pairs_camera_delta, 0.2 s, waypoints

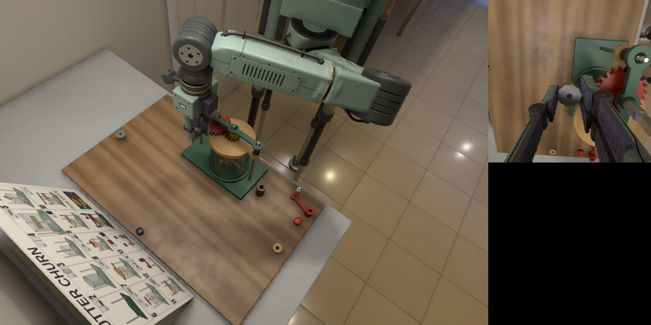R -114 -76 765, -12 54 83, 56 -66 51, 27. Base. Camera 807, 11 -54 -84

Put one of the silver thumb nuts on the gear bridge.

position x=+48 y=+0 z=-16 rotation rx=+0.8 ry=-2.2 rz=-4.2 grip=-8
